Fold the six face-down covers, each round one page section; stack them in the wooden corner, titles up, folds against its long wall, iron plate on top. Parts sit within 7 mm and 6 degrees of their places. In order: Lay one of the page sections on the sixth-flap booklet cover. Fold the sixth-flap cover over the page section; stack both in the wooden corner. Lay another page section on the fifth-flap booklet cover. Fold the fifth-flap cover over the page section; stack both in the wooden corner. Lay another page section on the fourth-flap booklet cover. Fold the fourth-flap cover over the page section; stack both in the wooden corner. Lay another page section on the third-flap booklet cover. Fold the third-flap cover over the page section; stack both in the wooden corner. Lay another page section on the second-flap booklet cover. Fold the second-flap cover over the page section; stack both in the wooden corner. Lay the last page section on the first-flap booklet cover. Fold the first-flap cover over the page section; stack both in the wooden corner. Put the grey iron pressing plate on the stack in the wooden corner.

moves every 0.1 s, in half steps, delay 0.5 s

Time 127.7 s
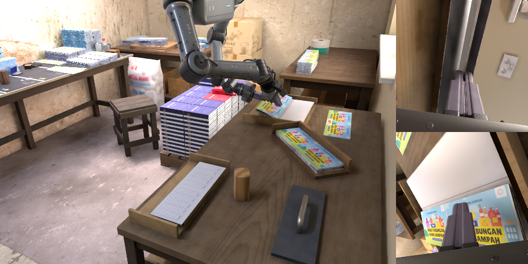C525 R593630600548577541442564449000e496568533 L589638639586522454519402490002e526570725

R425500446512540477500 L607494509501472508500
R429504449509546485500 L606498512501476508500
R434506451506548493500 L606500512502480510500e544528465
R437506454504550498500 L606500512502480510500
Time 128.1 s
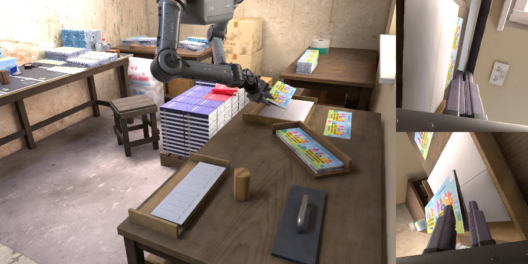C525 R579625591567560544450580466022e471565527 L598627640590523463521403491002e526568728

R440508455501550502500 L605500510501478506500
R441508456500550504500 L604500506502474504500
R441508456501550506500 L602496502501472502500
R441508456501552508500 L597494500499470498500
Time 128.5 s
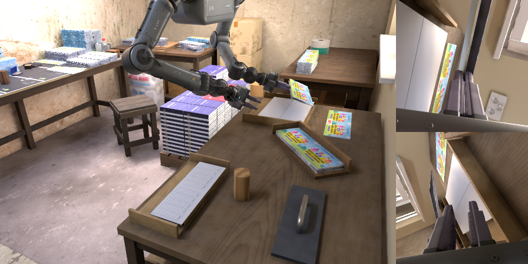C525 R563624580585547525455588488022e446559530 L621625642594529481529404495002e531575720

R443508460500550509500 L586494501501470497500
R451508469500542509500e486518546 L564496500501476497500
R462508478499532507500 L541496499501484497500
R477506488 L521498502499490498500
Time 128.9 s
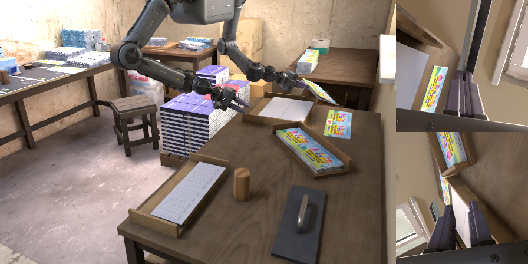C525 R550625570587548493452588506022e434557537 L645625644594533499533406500002e541581708

R492502497499506503500
L498500501500500500500
L500500500
L500500500
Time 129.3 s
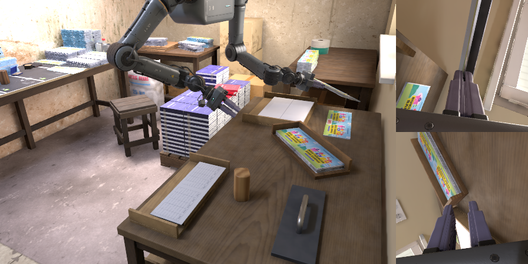C525 R539627562577553466452584523022e428560547 L662624645593531517531405506002e551586690

hold
hold
hold
B500498500
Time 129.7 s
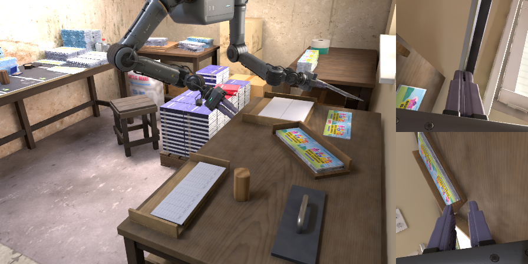C525 R537627561575555462451584525022e427561550 L663624645593531520530405507002e553586686

B501493500
B501486500
B502478500
B503471500
R498500496 B504464500
B504458500
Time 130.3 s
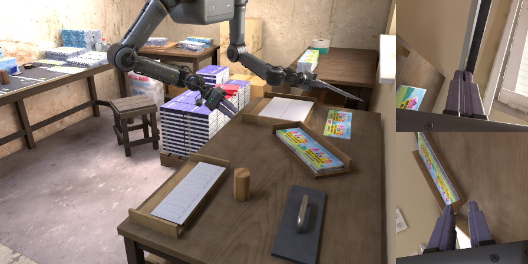C525 R537627561575555462451584525022e427561550 L663624645593531520530405507002e553586686

B504452500
B505447500
B505442500
B506439500
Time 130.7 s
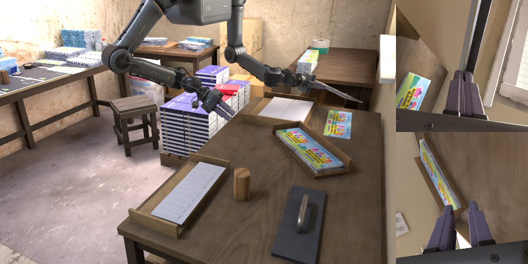C525 R532627554575555462451584525022e423561543 L659624637593531520530405507002e548586678

B506436500
B506433500
B506431499
B507430499
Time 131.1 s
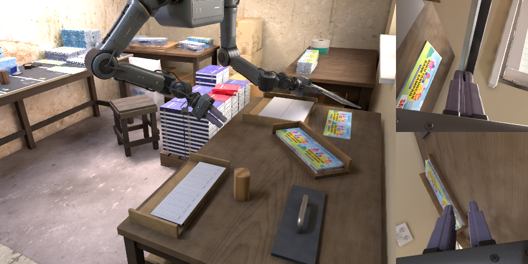C525 R521627536575555462451584525022e412561525 L648624619593531520530405507002e537586660

B507430500
B506431500
B506433500
B506435500
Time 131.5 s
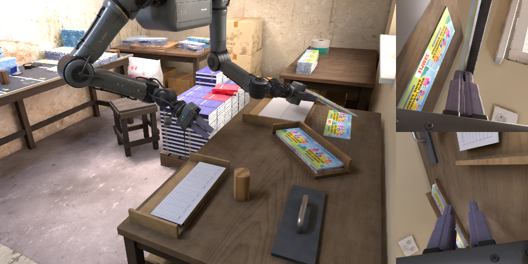C525 R506627511575554462451584525022e397561500 L633624595593531520530405507002e522586636

B506438500
B506442500
B505447500
B504452500
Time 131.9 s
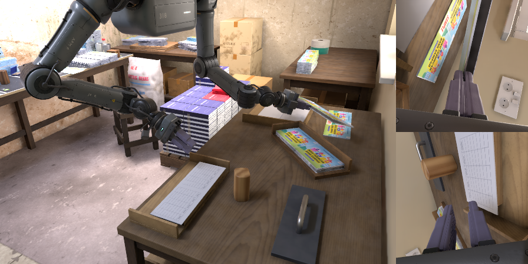C525 R490627484575554462451584525022e380561474 L617624567593531520530405507002e506586609

B504457500
B504463500
B503469500
B502476500
